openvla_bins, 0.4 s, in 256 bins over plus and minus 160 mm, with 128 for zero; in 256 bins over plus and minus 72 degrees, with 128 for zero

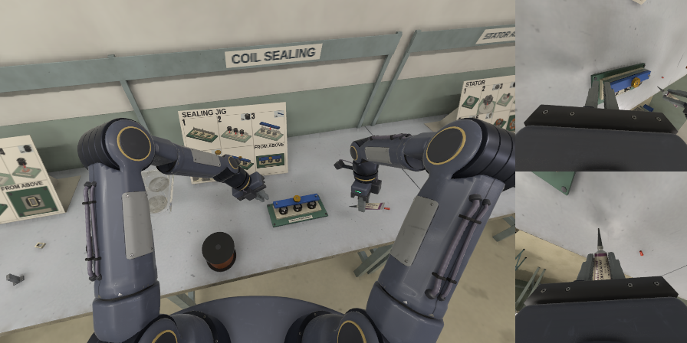R 366 115 755, 24 80 55, 63 -56 54, 26. L 23 97 813, 56 48 67, 81 -46 -35, 9. Base. Head 0 49. Camera 741, 0 -66 -75

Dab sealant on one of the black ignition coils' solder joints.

113 123 124 112 144 116 58 128 128 128 128 128 128 23 128 128 128 128 128
